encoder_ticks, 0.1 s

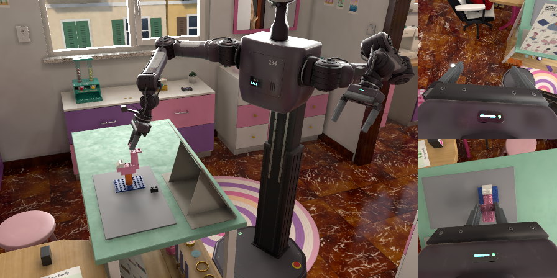R joints 85 72 -101 106 -62 -27 -31, 514 -376 202, 36 -21 -91, -50 -87 0, 31. L joints 92 144 -45 146 -78 39 -94, 258 419 465, 55 -11 -82, -33 -94 -10, 110. Torso joints 866. Base. Camera 1404 782 961, -69 -57 -45, -64 76 2
3017,2868,899,3250,1340,1744,1701,31,3094,3691,1534,3708,1163,2492,982,110,866,0,0,2048

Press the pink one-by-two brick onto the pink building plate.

3014,2864,898,3247,1340,1741,1705,20,3096,3693,1535,3709,1162,2494,981,110,866,0,0,2048
